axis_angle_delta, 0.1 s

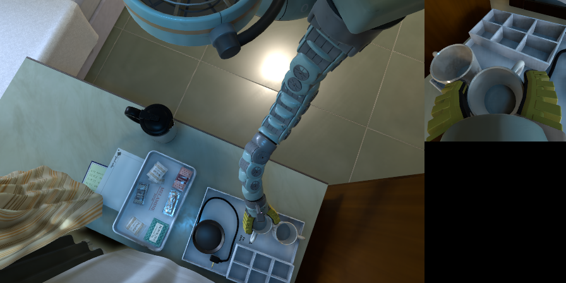R 609 -240 72, 82 -3 -57, -5 -100 -1, 69. Camera 468 -370 1074, -19 8 -98, 37 93 0

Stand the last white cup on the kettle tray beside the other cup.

position: 0.0 0.0 0.0; rotation: -0.99 0.08 0.10 0.1; gripper: 8.2
